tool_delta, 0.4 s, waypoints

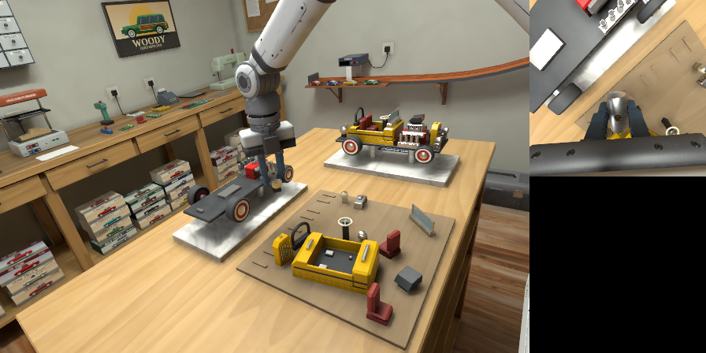R -28 313 633, 0 100 0, 97 0 22, 25. Camera 451, -7 43 90, 99 15 0

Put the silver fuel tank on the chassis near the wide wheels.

R516388476501500450476
